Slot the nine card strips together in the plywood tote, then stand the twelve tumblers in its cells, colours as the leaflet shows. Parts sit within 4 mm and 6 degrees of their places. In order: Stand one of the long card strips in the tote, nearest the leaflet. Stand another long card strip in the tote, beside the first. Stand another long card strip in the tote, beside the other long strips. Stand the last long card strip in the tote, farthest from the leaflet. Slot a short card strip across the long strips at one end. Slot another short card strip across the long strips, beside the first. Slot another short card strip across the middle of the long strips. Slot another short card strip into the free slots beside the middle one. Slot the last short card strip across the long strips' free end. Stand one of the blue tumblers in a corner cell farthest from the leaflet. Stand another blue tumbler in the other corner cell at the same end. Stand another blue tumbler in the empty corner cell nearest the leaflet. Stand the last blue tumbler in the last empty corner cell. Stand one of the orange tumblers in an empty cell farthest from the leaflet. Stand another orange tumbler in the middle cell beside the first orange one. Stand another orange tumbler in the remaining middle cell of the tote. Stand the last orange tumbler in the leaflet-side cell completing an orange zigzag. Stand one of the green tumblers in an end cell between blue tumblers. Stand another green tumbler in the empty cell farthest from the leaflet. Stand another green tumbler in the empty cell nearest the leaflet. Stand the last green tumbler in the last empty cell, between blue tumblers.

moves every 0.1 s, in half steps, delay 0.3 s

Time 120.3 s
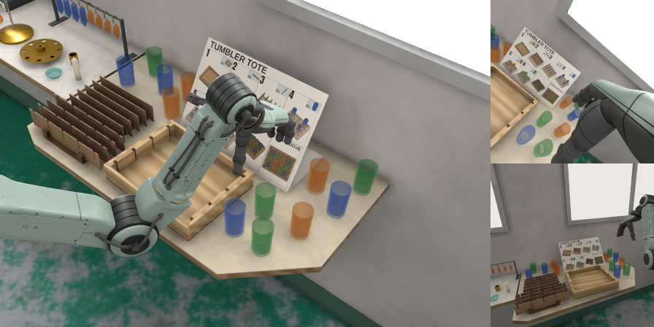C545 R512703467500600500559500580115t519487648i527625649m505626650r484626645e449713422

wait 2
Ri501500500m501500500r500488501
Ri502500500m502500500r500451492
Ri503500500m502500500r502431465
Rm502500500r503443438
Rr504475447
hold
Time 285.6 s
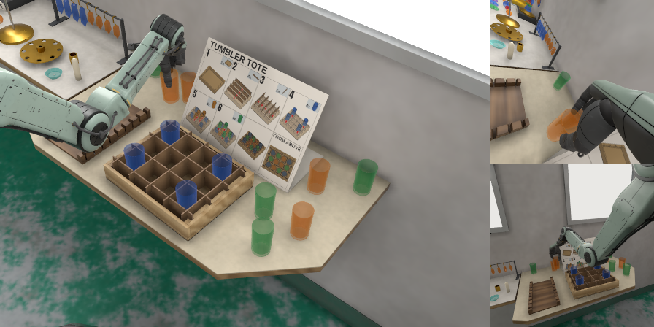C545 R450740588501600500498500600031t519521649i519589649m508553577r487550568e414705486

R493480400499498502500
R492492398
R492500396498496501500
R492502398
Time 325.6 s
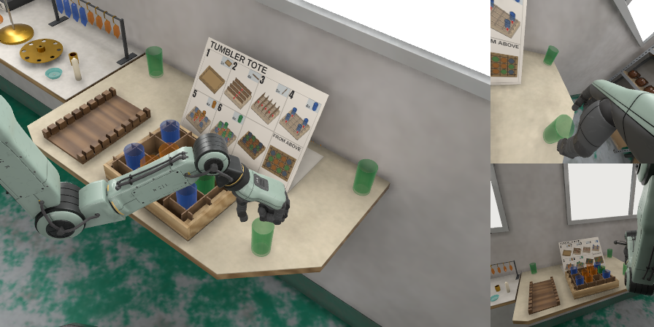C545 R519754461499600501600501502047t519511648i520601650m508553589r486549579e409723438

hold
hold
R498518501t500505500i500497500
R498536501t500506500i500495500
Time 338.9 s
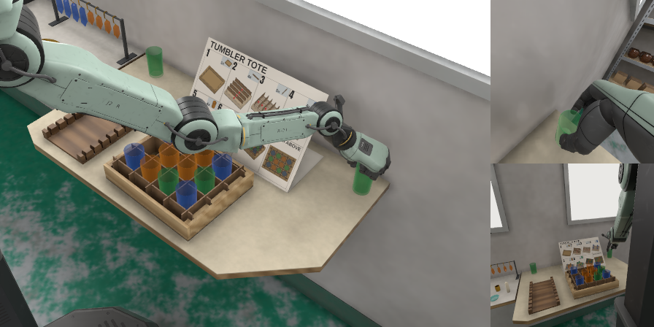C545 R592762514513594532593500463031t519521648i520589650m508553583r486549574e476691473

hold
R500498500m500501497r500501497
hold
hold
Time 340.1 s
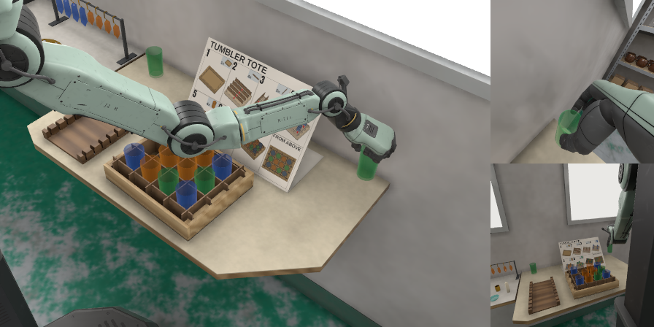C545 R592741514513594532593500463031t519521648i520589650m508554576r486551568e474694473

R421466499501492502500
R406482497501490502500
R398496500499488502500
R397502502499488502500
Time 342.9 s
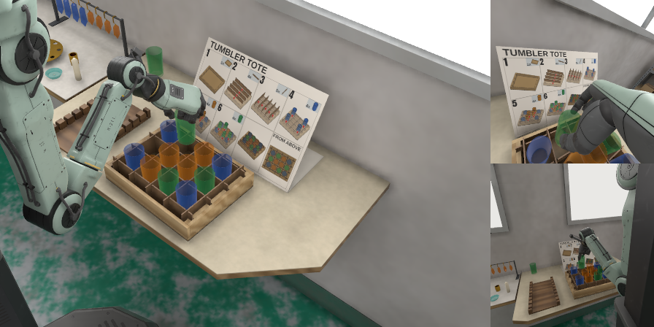C545 R466740536498594534600500506031t519521648i520589650m508554576r486551568e402726442

hold
R499522498
R499544498
R499554498
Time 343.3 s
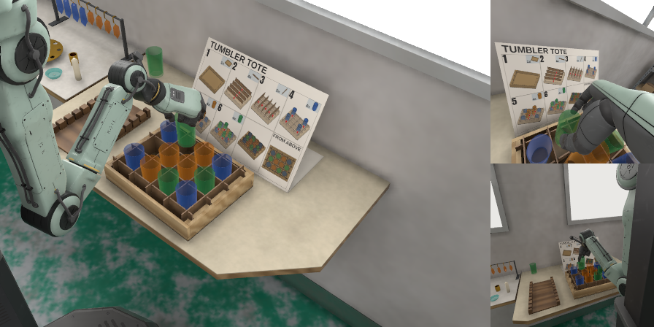C545 R466741536497594534600500506031t519521648i520589650m508554576r486551568e402726442

R501556496
R501550496
R499542498
R499530498
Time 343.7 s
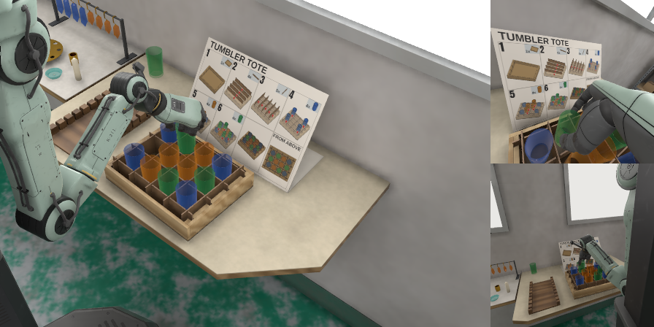C545 R466752536497594534600501506031t519521648i520589650m508554576r486551568e400726438

R500520500
hold
hold
hold
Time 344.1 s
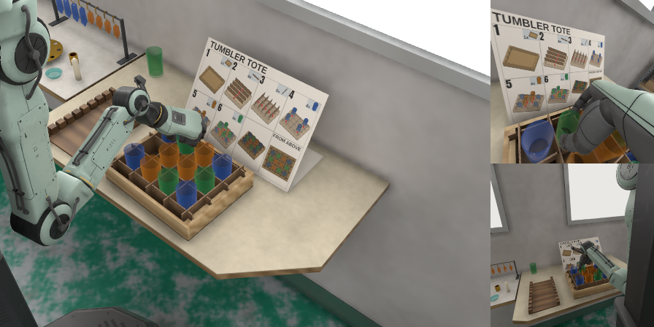C545 R466759535497594534600501506031t519521648i520589650m508554576r486551568e398726436

R500502500t501510499i501490499r500501500
Rt500503500i500497500
Rt500499500i500500499r500499500
Ri500500499r500499500
R500500500t499499500i500501500
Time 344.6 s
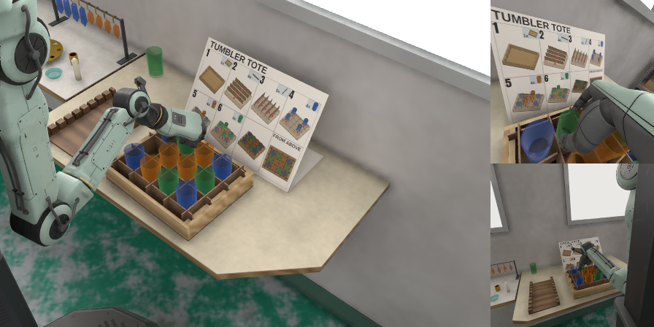C545 R467760536498594534600500506032t520521648i520590650m508554576r486551568e398726436

R500492500t500499500
R500466500t500497500i500502501
R500442500t500494500i500507500m500499504r500499503
R500434500t500492500i500509500m500499508r500499506
R500438500t500495500m500498509r500498507
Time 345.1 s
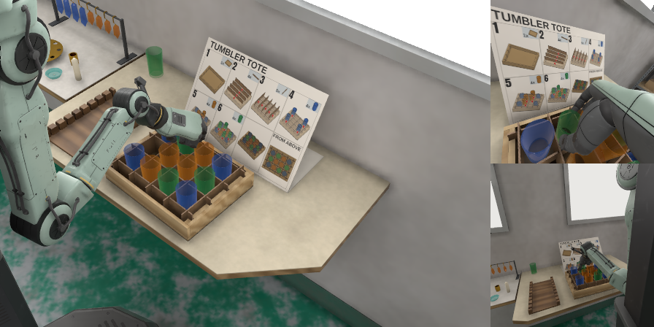C545 R466758535497594534600500506035t520519648i519592650m508554576r486550568e399726436

R500462500m500500507r500499507
Rm500501505r500500505
Rr500500504
Rm499500502
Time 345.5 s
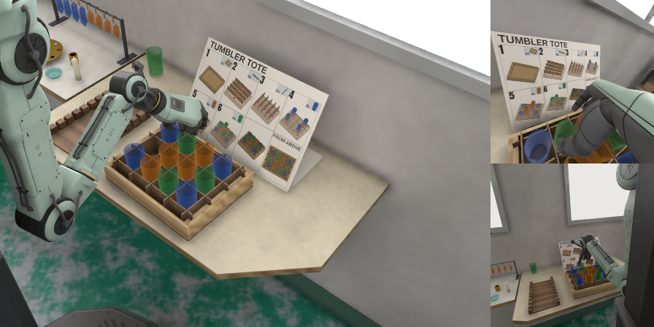C545 R467744535498594535600500506045t520512648i519601650m508552585r486548575e401726440

hold
Rm500500501
hold
R500502500
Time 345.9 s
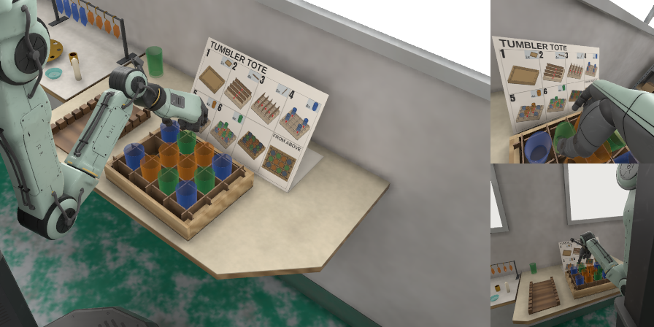C545 R467744535497594534600500506046t520511648i519601650m508552589r486548580e401726440

hold
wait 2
B497500502
B489500509
B477500521
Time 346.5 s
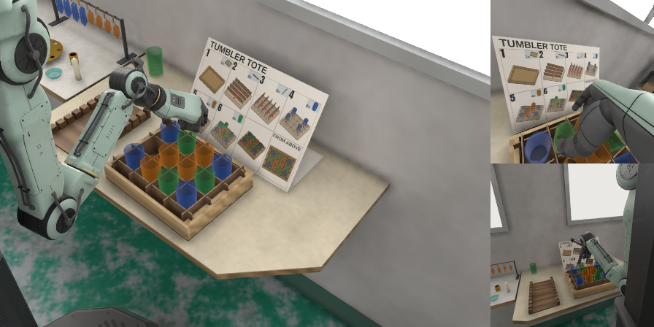C545 R467744535497594534600500506046t520511648i519601650m508553590r486548580e401726440

R493496498 B465499533
B456498543
B450497547
B447497549
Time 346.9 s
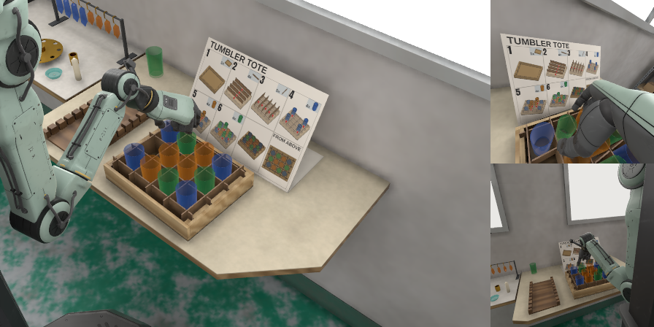C545 R455745533495594534599501511046t520511648i519601650m508553590r486548580e393726435

B446497548
B448497546
B453497541
B461497534
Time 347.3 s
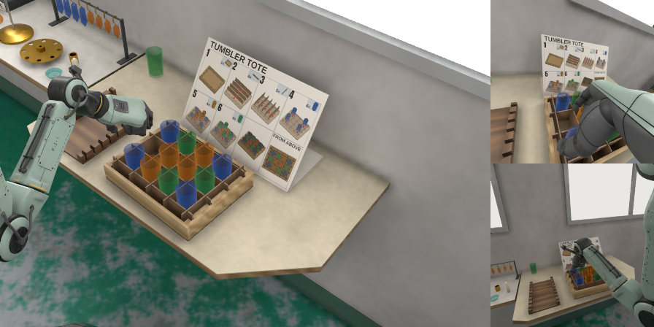C545 R422744527491594533597500524046t520511648i519601650m508553590r486548580e375726421

B471498524
B482498512
R507504504 B494498505
B505498506
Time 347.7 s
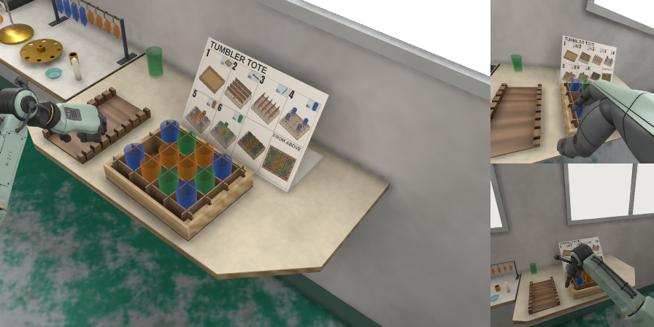C545 R399744520488594532594500534046t520511648i519601650m508553590r486548580e364726411

R503502503 B513499516
B521499530
R499502502 B528499540
B533500550
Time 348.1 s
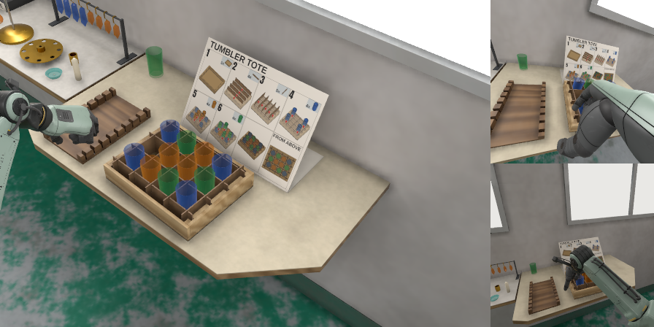C545 R395744521487594532593500537046t520511648i519601650m508553590r486548580e362726410

B538501559
R499500502 B541501563
B543502565
B544502566
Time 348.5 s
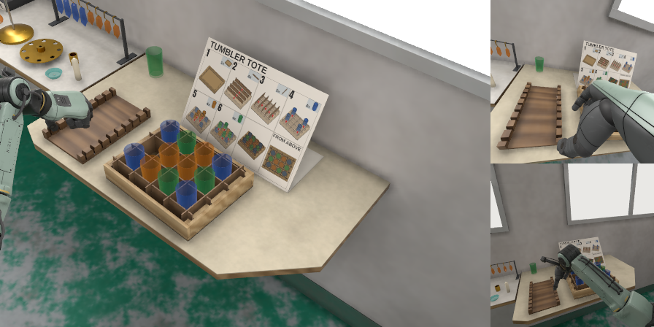C545 R386744538483594530587500549046t520511648i519601650m508553590r486548580e369726424

B543502564
B540502561
B536502555
B530501547
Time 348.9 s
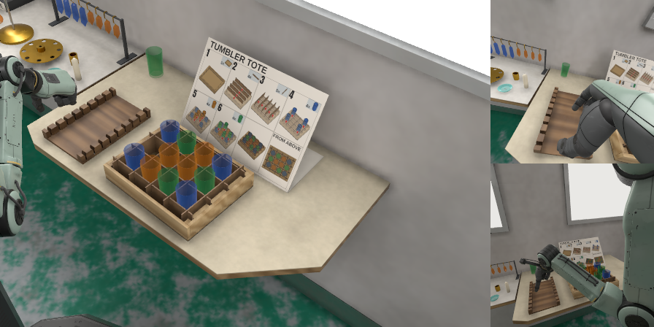C545 R370744559478594526576500564046t520511648i519601650m508553590r486548580e374726443

B524501537
B517501528
R501498498 B509501515
R503498497
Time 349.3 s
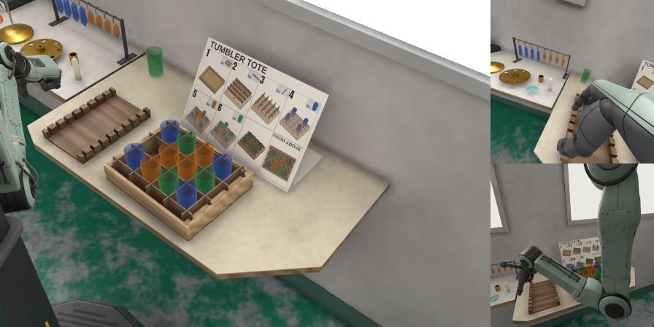C545 R356744571474594523567501574046t520511648i519601650m508553590r486548580e376726457

hold
hold
hold
hold
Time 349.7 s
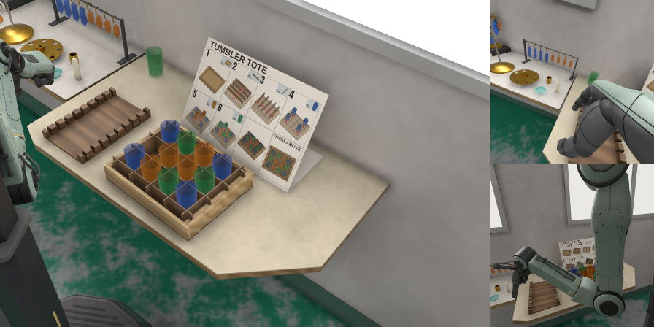C545 R353744573474594522565500576046t520511648i519601650m508553590r486548580e376726459

hold
hold
hold
R522500521499492496500
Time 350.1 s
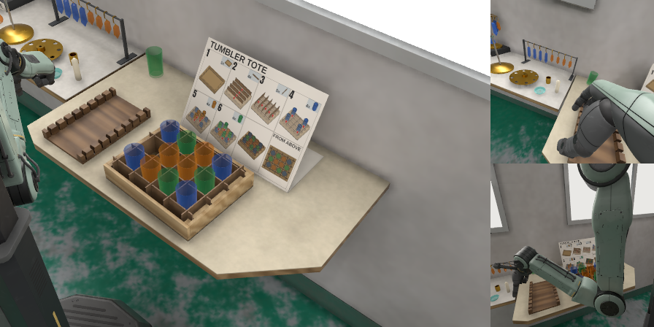C545 R353744573474594522565500576046t520511648i519601650m508553590r486548580e376726459

R546502545499482490500
R560504560499476488500
R568502566498472486500
R571500569500470484500
